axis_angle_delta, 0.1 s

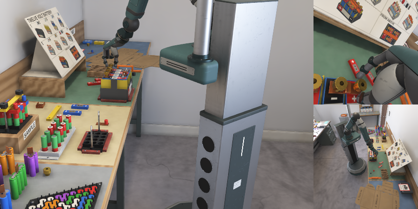R 555 142 953, 0 -1 -100, 97 25 0, 11, tips 5 27 124, 27 63 126, 6 45 69. Base. Camera -884 1055 1431, 71 -60 -37, -63 -77 4

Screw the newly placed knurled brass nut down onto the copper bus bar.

gripper: 0.0; thumb: -0.1 0.9 -0.1; index: 0.1 -0.9 -0.2; middle: 0.0 0.0 -0.1
base: 0.0 0.0 0.0
